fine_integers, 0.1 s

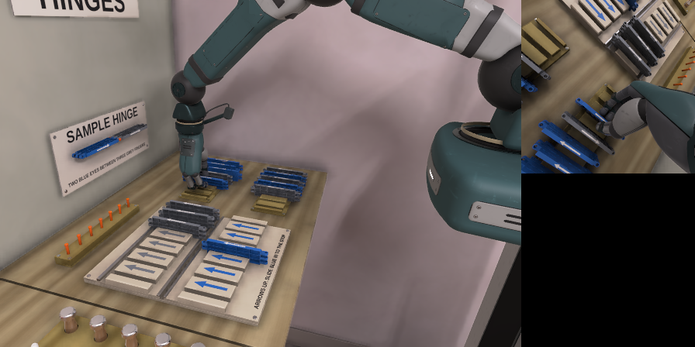R 648 -41 33, 8 -60 -80, -10 79 -60, 12, tips 15 32 125, 24 60 125, 6 58 124. Base. Camera 215 647 414, 34 -85 -41, -92 -39 4
64836,-4083,3334,-1873,29316,-9812,1191,1491,3235,12488,2374,6041,12495,633,5811,12417,0,0,0

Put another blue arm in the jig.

64821,-4126,3176,-1888,29309,-9870,258,1490,3920,12391,2375,5681,12498,634,5556,12528,14,0,3
